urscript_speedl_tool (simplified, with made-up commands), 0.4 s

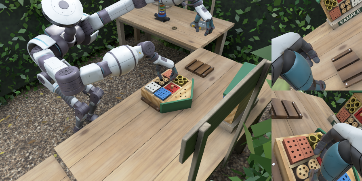R 133 832 1013, 3 100 1, 99 -3 -11, 42, tips 22 27 153, 30 89 154, 6 89 154. L 409 696 1321, 0 100 0, -68 0 73, 51, tips 21 -23 153, 30 -94 155, 6 -94 154. Camera 940, -5 68 73, 100 7 0

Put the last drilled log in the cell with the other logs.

right: speedl(in_tool([0.000, 0.000, -0.013, 0.00, 0.00, 0.00]), a=5)
right: rq_move(165)
right: set_thumb([0.000, 0.000, 0.000])
right: set_index([0.000, 0.000, 0.000])
right: set_middle([0.000, 0.000, 0.000])
left: speedl(in_tool([0.000, 0.000, 0.000, 0.00, 0.00, 0.00]), a=5)
left: rq_move(147)
left: set_thumb([0.000, 0.000, 0.000])
left: set_index([0.000, 0.000, 0.000])
left: set_middle([0.000, 0.000, 0.000])
